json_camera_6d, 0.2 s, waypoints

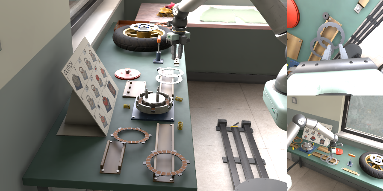R 162 -191 1740, -5 91 42, 84 -19 51, 26. Base. Camera 700, 2 -90 -44
{"arm": {"position": [0.162, -0.191, 1.740], "rotation": [-0.546, -0.371, 0.751, 0.837, -0.192, 0.513], "gripper": 0.026}, "base": [0.000, 0.000, 0.000]}

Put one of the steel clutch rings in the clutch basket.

{"arm": {"position": [0.184, -0.173, 1.763], "rotation": [-0.335, -0.401, 0.853, 0.942, -0.117, 0.315], "gripper": 0.026}, "base": [0.000, 0.000, 0.000]}
